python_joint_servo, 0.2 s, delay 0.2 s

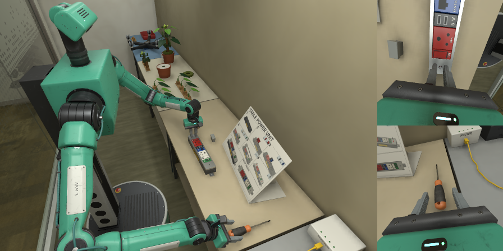R joints -8 58 -13 93 -126 17 1, 580 -516 58, 82 13 -56, 17 -99 1, 60. L joints 32 20 -50 98 38 -104 147, 520 97 61, -1 0 -100, -100 -9 1, 16. Torso joints 734. Base. Camera 362 -911 942, 10 78 -62, 99 -16 -4
right.servo_j([-0.144, 1.004, -0.218, 1.624, -2.203, 0.292, 0.016])
right.gripper.move(0.060)
left.servo_j([0.565, 0.357, -0.875, 1.719, 0.669, -1.812, 2.565])
left.gripper.move(0.016)
torso.move(0.734)
base.move(0.000, 0.000, 0.000)

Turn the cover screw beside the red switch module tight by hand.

right.servo_j([-0.142, 1.004, -0.220, 1.622, -2.202, 0.292, 0.015])
left.servo_j([0.649, 0.414, -0.995, 1.715, 0.772, -1.741, 2.106])
left.gripper.move(0.000)
